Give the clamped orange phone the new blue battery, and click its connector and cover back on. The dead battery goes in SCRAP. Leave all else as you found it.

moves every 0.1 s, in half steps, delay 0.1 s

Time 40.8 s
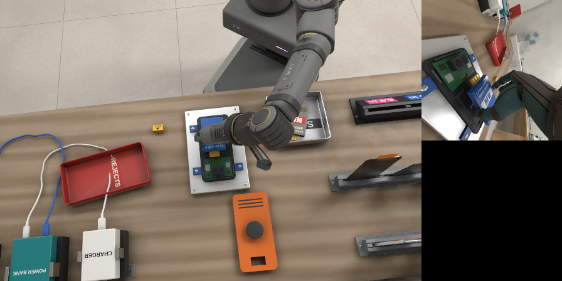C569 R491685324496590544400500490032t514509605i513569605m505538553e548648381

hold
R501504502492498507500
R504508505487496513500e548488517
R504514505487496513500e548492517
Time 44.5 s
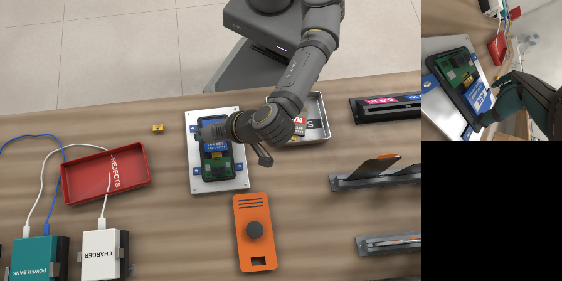C569 R491685325494590543401499488046t512499604i513579605m505537562e551647382

R456480519458500493500t500512500i500489500
R434484529438500491500t500507500i500494500
R420492538423500490500t500504500i500496500m500500499
R411500543416500490500t500499500m500499500
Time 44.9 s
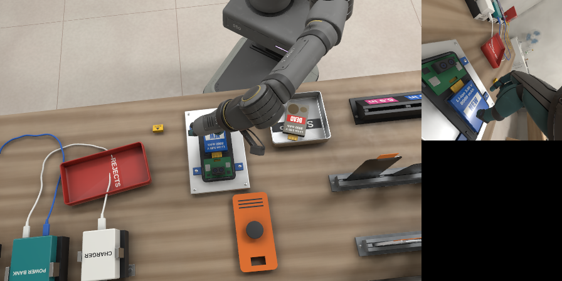C569 R486683326497597525401500488030t512510604i513569605m505537562e556644385

R410502545413502492500t500503500i500496500m500500501
R408506546413502492500i500496500m500500501
R415506543422504493500t501511499i501489499m500500498
R428506537435504495500t500501500i500498500m500500499e426396557
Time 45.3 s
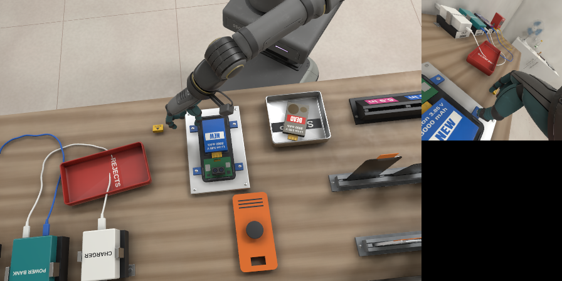C569 R471683331505596472401501487025t512513605i513564606m505536563e556625396

R443506530447504495500t500499500i500502500e415410554
R451506525454504496500t500497500m500500501e413430549
R453510524456504496500e436464522
R450514526456504494500
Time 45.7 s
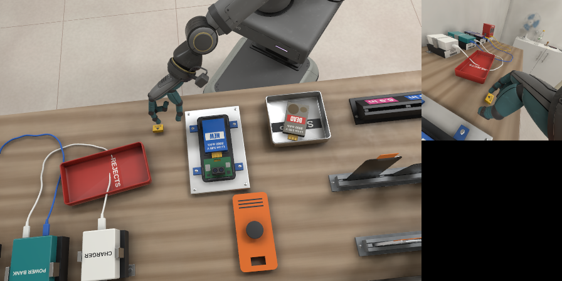C569 R462684335507583444401501488023t513514604i513564605m505536562e543613403

R454520520459502497500
R466522512
R479520505482500504500
hold
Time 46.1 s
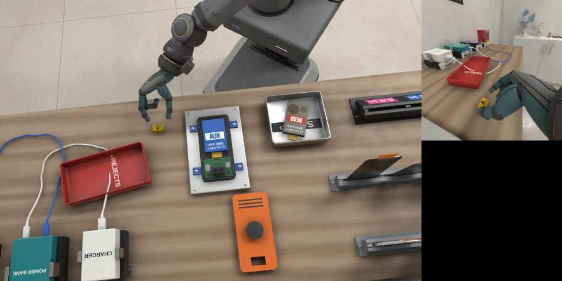C569 R456687337508571430401501489023t513514604i513564605m505536562e542617398

hold
hold
hold
R500500500
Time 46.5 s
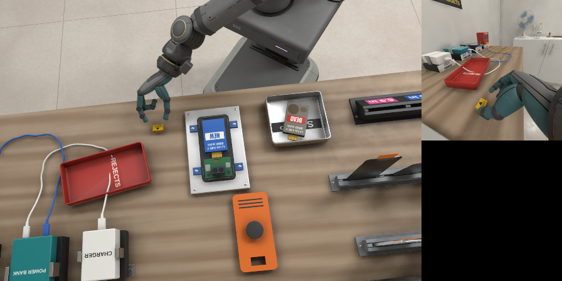C569 R455689337507568427401499489023t513514604i513564605m505536562e542620395

R499502498
R500512487
R501524477499500498500
R502532476
R501534485499502498500
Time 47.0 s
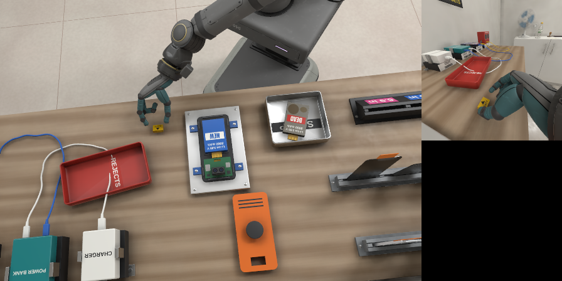C569 R455691335508568427401500489023t513514604i513564605m505536562e542621394

R499524492
hold
hold
Rt500503500i500497500
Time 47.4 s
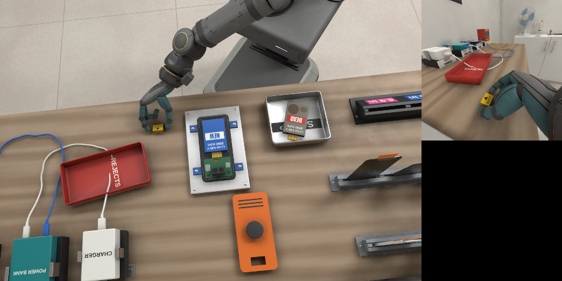C569 R455695333507568427400500490023t513514604i513564605m505536562e542625391

Rt500509500i500492500
Rt500507500
Rt500506499i500495499m500500499
Rt500500501i500498500m500500501
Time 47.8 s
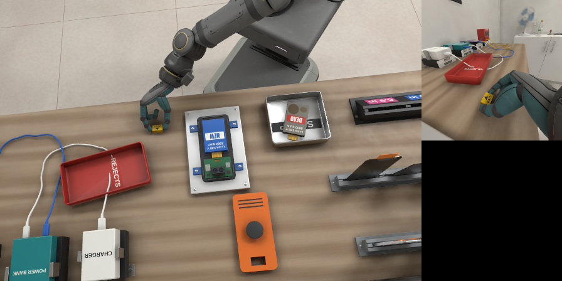C569 R455695333507568427400500490014t513521604i513558606m505536562e542625391

Rt500502500i500496499m500501500
Rt501509498i501489497m500500499
Rt501516495i502483495m500500497
Rt501518494i502482494
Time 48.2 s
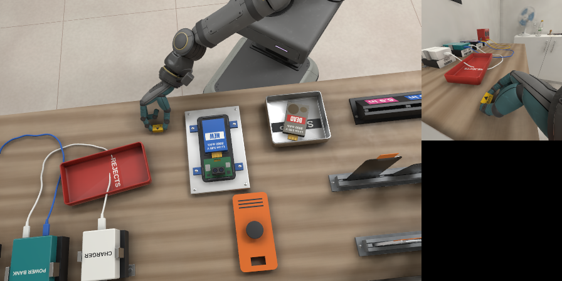C569 R455695333507568427400500490011t513522604i513555605m505537561e542625391

Ri503482494m500500497
Rm500500497
hold
Rm500500497
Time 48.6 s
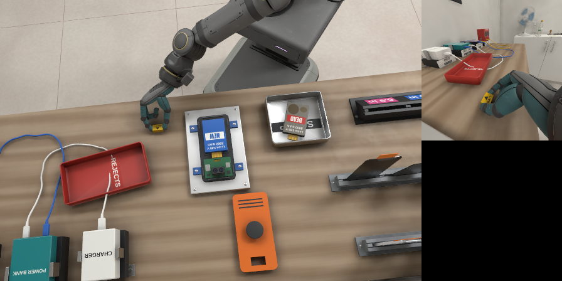C569 R455695333507568427400500490011t513522604i513555605m505537558e542625391

hold
hold
R500482500t502517495m500500498
R502464499
R513448494502500499500e499452540
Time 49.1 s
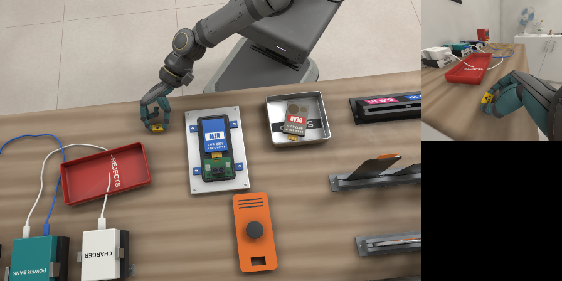C569 R455694333507568427400500490011t512522604i514555605m505537555e542625391

R528444484506500500500m500501498
R554456467511500502500
R579472452518500502500
R591486446520500502500
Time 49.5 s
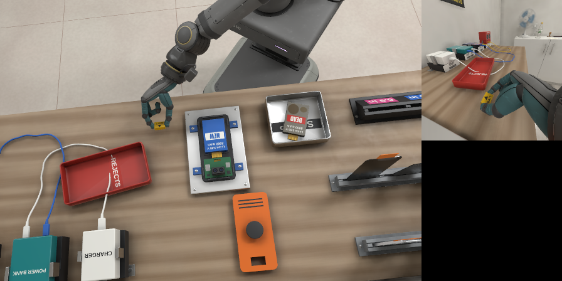C569 R459686331507570429400501490011t512522604i514555605m505537553e543617398

R593492443518500502500
R591490444516498503500e433450559
R596484440516498505500e448470539
R600484441518500502500e481490513
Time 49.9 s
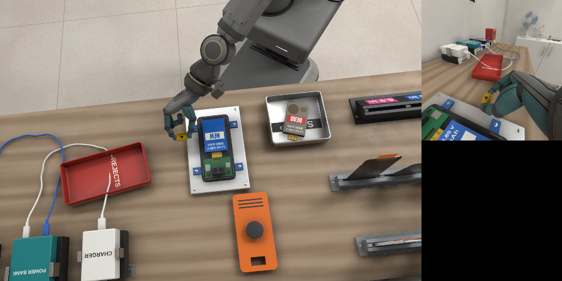C569 R474686323507577437400501490011t512522604i514555605m505538553e539609407

R598492446519500500500e510506492
R582500455516500499500e521512482
R555508471512498498500e523514482
R532510483e518512485
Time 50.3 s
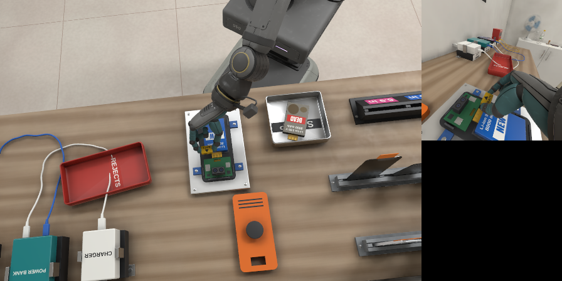C569 R489684314505583444400500491011t512522604i514555605m505538553e538608408

R515508493t503517495e512508492
Re505504496
hold
hold
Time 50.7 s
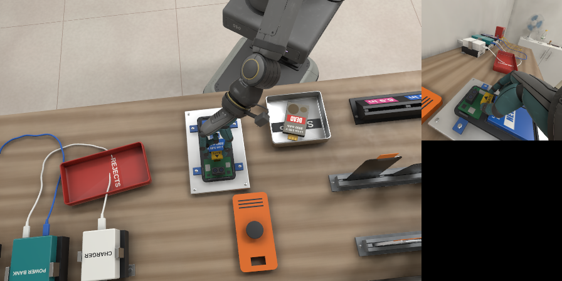C569 R493685312506584447401501490011t513522604i514555605m505538553e540610406

R498510501
R497518499499498503500
R497522499
R497518499
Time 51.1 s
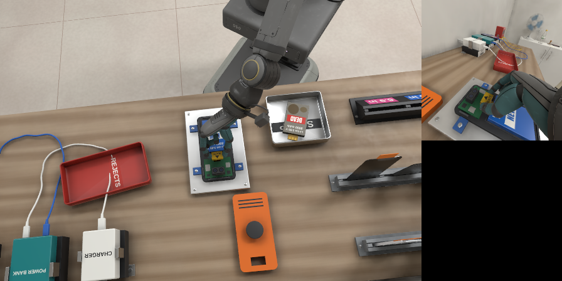C569 R493687312506584447401500489011t514522604i514555605m505538553e541610406

R496512501e515508493
hold
hold
hold
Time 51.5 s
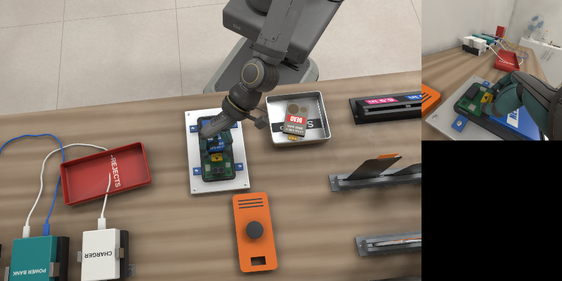C569 R493689312506584446401499489011t514522604i514555605m505538553e543612404

hold
hold
R500500500t500509498i500491498
R500498500t499500500i500499500
Rt500499500i500501500
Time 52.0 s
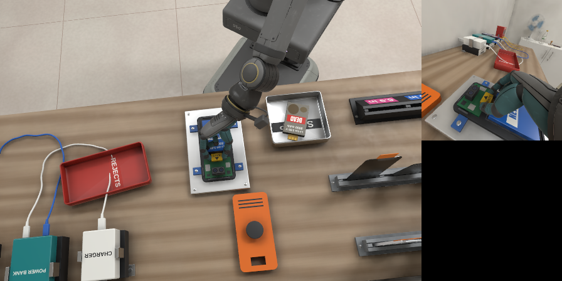C569 R493689312506584446401500489012t514522604i513555605m505538553e543612404

Rt500498500i500502500
Rt500498500i500502500
Rt500497500i500502500
Rt499494500i500507500m500499504
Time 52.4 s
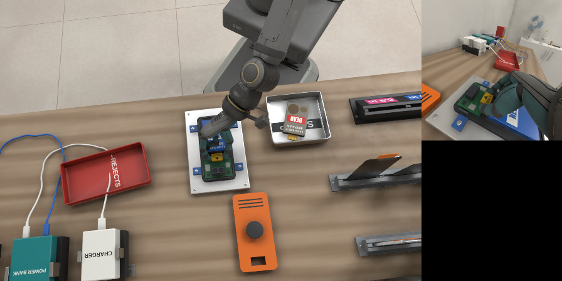C569 R493689312506584446401499489015t514520604i513558605m505538553e543612404

Ri500507500m500500505
Ri500505500m500500505
R500492500m500500505
R502480499503500501500t499498500m500500505
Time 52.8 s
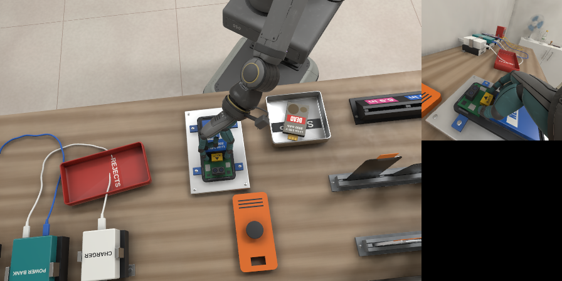C569 R493689312506584446401499489023t514515604i513564605m505537557e543612404

R511470496511500501500t499499500m500499504
R526472495524502502500t499500500
R536484494532502502500m500500501
R532500495528500501500
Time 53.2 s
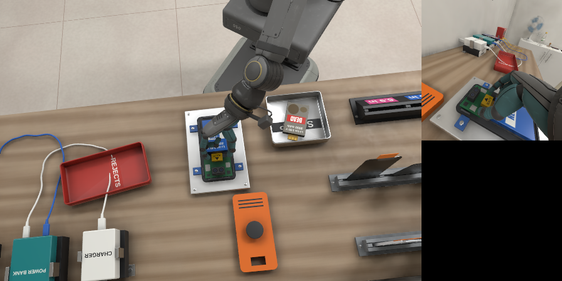C569 R494685311505587451401499489024t513514604i513565605m505536562e541611406

R522512497519500500500
R510518499
R502520499
R500522500
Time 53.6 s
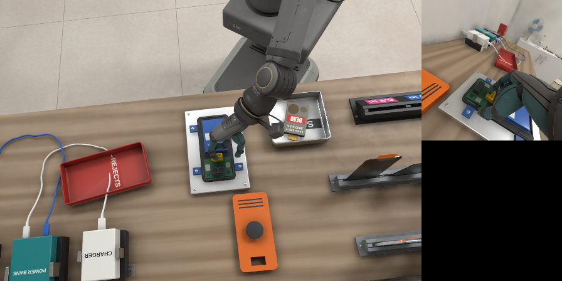C569 R499686311504592462401500490024t512514604i513565605m505537562e542612403

R498526501i499500500
hold
hold
R500522500i498500501
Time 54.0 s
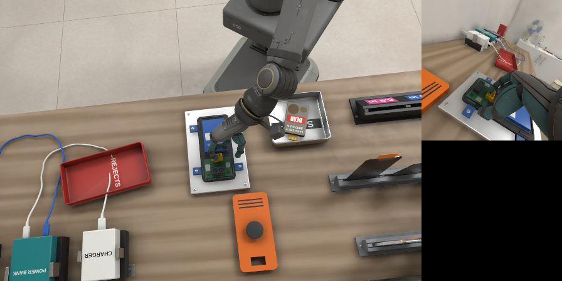C569 R499687311503592461401499490024t512514604i514565605m505537562e543613403

hold
Ri497500501
R500520500t500497500i497503501
R500506500t500493500i497508501
R500488500i497510500
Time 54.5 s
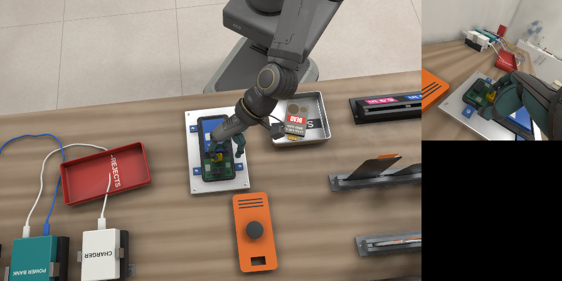C569 R499687311502592461401498490025t512513604i513565605m505537562e543613403

R502472493501500496500i497510500
R502456482494500496500i498509499
R513460458484500497500i501501500
R525474430473500496500i502498500
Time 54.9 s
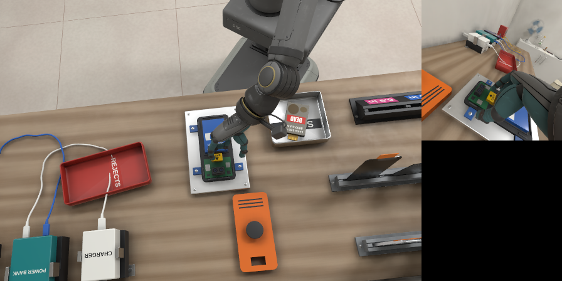C569 R500682309504592461401500489036t512507604i510575605m505537562e542612404

R535492404465500497500i502497500
R542498387460500495500
R544502381458500495500
R545502383458500495500i500499500
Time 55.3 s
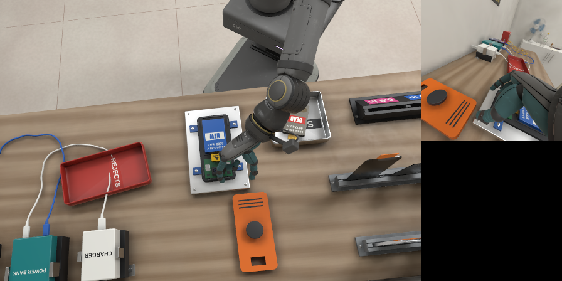C569 R505680294505583445401500490035t513507604i512572605m505537562e544617399

R540506400463500496500
R532508420469498496500
R522512446478498497500
R511514469
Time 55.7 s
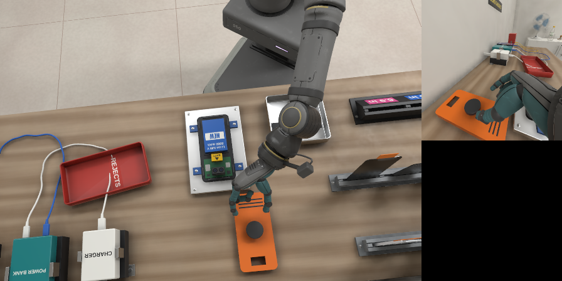C569 R511681278507571430401500490034t512507604i512572605m505537562e547628390

R504512486494500500500
R501506496
hold
hold
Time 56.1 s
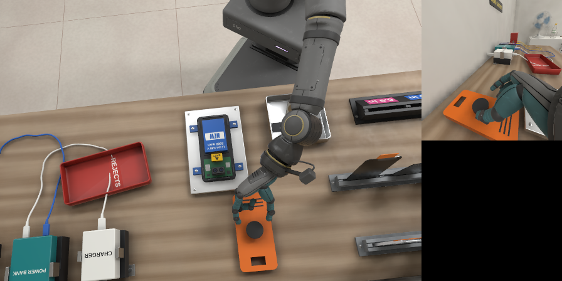C569 R512683275508568427401500490034t512507604i512571605m505537562e548632388

R501508491
R502514480
R502524476
R502528476
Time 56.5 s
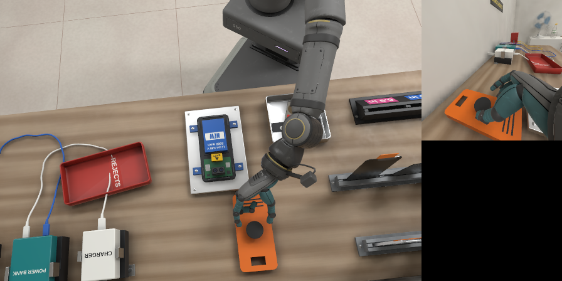C569 R513684273507568427401500490034t512507604i512571605m505537562e548634387

R501528485
R499524492
R497516499
hold
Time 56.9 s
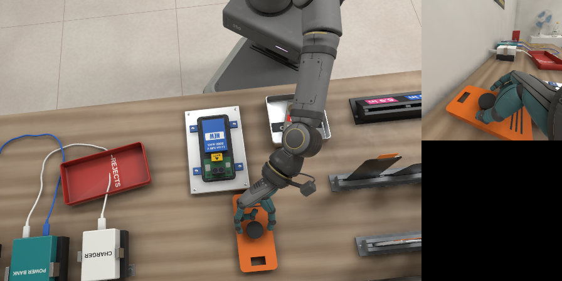C569 R513689270507568427401500490034t512507604i512571605m505537562e547639384

hold
Rt500503500i500497500
Rt500509500i500492500
Rt500512500i500488500
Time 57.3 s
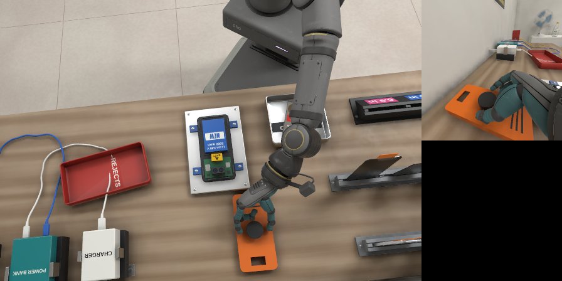C569 R513689270507568427401500490031t513509604i512569605m505537562e547639384

Rt500512500i500488500
Rt500501500i500498500
Rt501506499i501493499m500500499
R498500501t501513497i502486496m500500497
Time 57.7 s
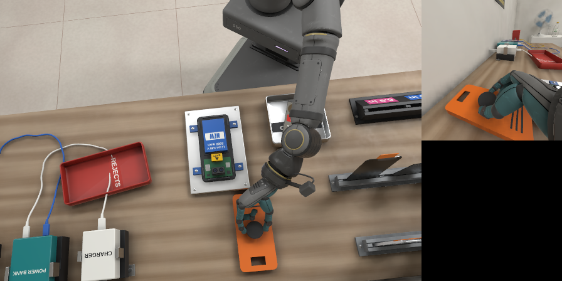C569 R513689270507568427401500490021t512515605i512562606m505537562e547639384

Rt502518496i503482495
Ri502483495m500500497
Rt501519495i502482495m500500497
hold
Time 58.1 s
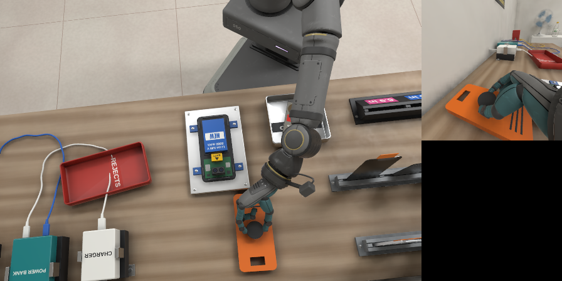C569 R513689270507568427401500490019t513517604i513560605m505537559e547639384

Rm500500497
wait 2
R498480501m500500498
R499460503
R496436506
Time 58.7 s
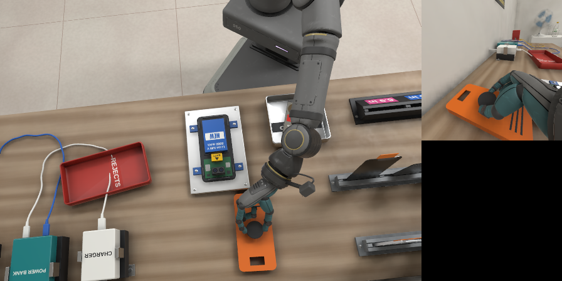C569 R513688270507568427401500490019t513517604i513560605m505537555e547638384

R491426518m500501498
R481438542
R469458572
R456478600
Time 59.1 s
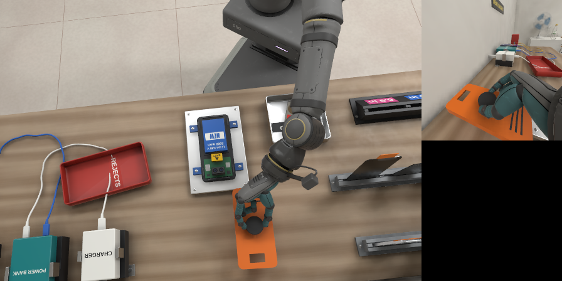C569 R512679273507568427401500490019t513517604i513560605m505538553e546632387

R448492621
R442498634
R439502639
R439502639
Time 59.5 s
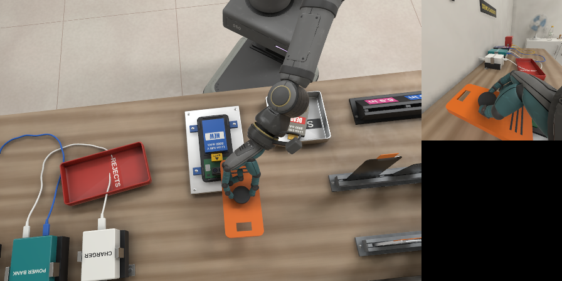C569 R505676290507568427401499489019t513517604i513560605m505538553e550619398

R442504634
R449504617
R457506597
R470510567
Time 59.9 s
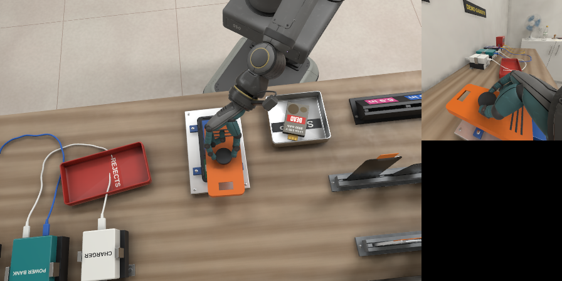C569 R496677311508568427401500489019t513517604i513560605m505538553e555612410

R480512541
R489510518
hold
hold
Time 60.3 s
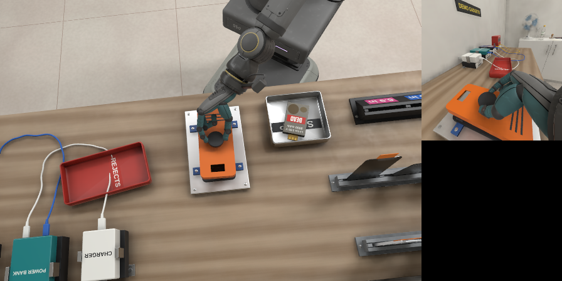C569 R492678319508568427401500489019t513517604i513560605m505538553e557611412

hold
R498500501
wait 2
R497504499502496499500
R497508497502494499500
R497516497502494499500
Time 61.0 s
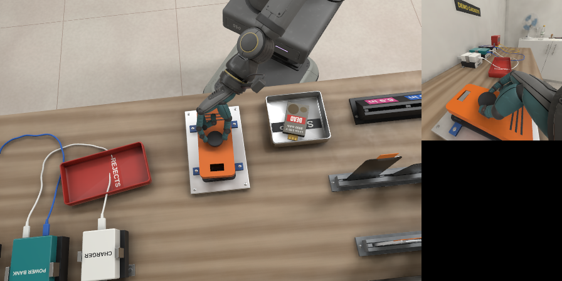C569 R492679320508569428401500489019t513517604i513560605m505538553e557611412

R497520499
R498522501
R498520501
R498516501
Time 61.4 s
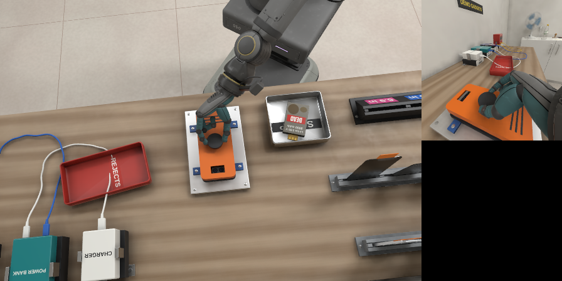C569 R492682319510569428401500487019t513517604i513560605m505538553e558614409

R500510500
R500506500
hold
hold
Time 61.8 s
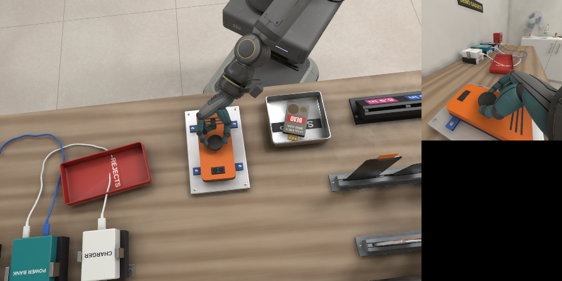C569 R492684319510569428401500487019t513517604i513560605m505538553e559615408

hold
R498508501t503529490i504473490
R498514501t505537485i506465484
R498520501t504538484i505464483
R497524499i504463482
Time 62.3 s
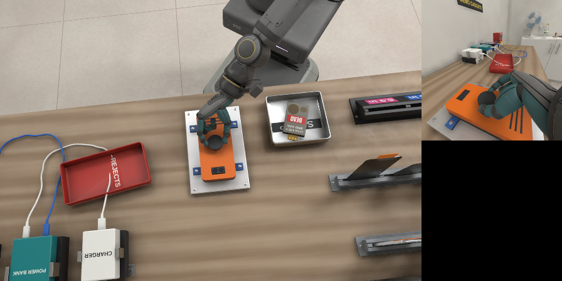C569 R492685320510569428401500487018t514518604i514560605m505538553e560616408

R497524499t503538483
hold
hold
R499520496504500499500
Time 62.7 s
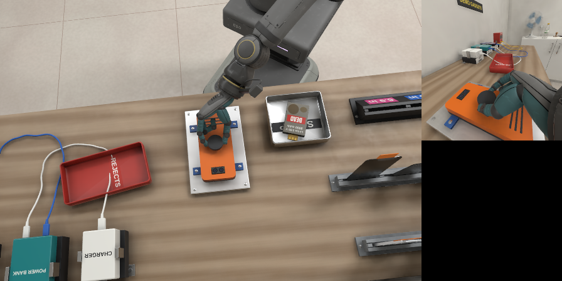C569 R492685320510568427401500486018t517518604i514560605m505538553e561617407

hold
hold
hold
R499512498t500521494i502480494
R499506498t499500500i500499500
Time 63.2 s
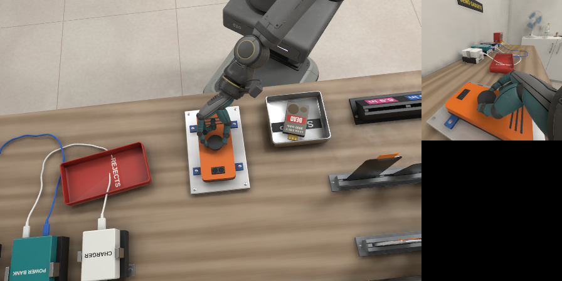C569 R492685320510568428401500486018t517518604i514560605m505538553e561617407

R499502496t500499500i500501500
R499498496t499499500i499502500
R499494498t499499500i499501500
Rt500498500i500502500
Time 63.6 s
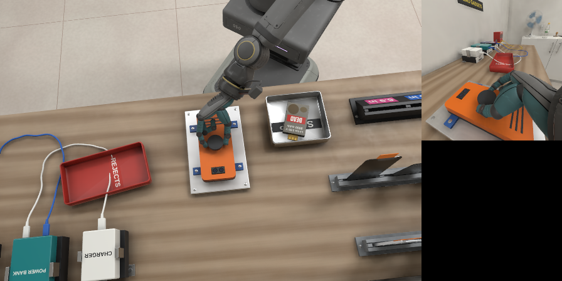C569 R492686319510569428401500486022t517515604i515562605m505538553e560616407

R498494501t498491500i499509500m500499504
R498492501t498490500i499512500m500500505
R497478505t497492500i498509500m500500505
R497460510t498497500i499503500m500500505
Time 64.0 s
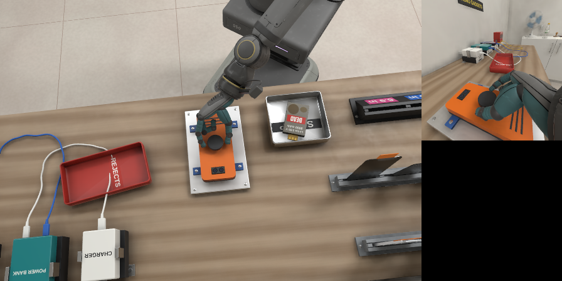C569 R492684319510569429401501486035t515507604i514572605m505537556e559614409

R496432520t498500500m500499504
R495412529m500499504
R491400537
R490402539500500500500e425444603
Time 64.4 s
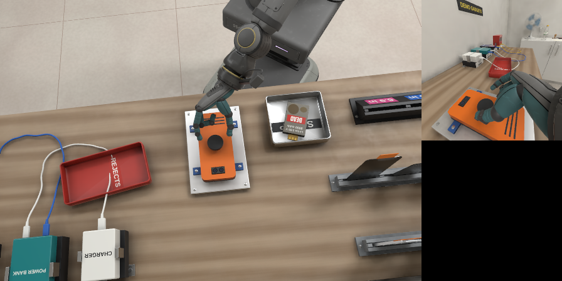C569 R492675322510569428401500486036t513506604i513573605m505537561e553608416

R492422532e436462585
R493446523
R496472514
hold
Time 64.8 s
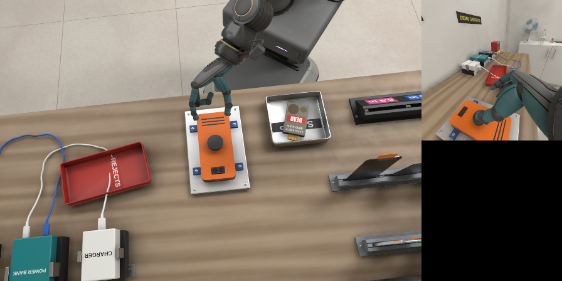C569 R491661327510569428401500486036t513506604i513573605m505536562e543600431

hold
R498498501
hold
hold
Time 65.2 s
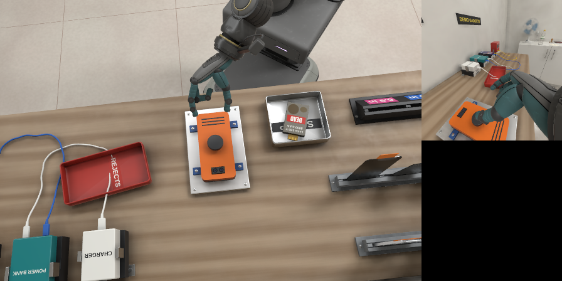C569 R491660328510569428401500486036t513506604i513573605m505536562e541599433

hold
hold
hold
hold
